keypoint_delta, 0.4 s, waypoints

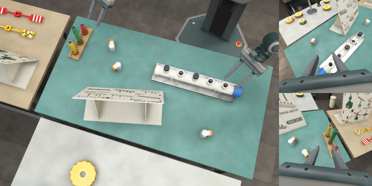R -298 1314 874, -44 79 -44, -71 0 70, 53. L 397 1277 492, -49 79 -37, -60 0 80, 59. Base. Camera 1476, -4 94 33, 100 4 0

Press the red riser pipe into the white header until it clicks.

R441546529480495502491495512 L570488469502500488509499494 B500500500
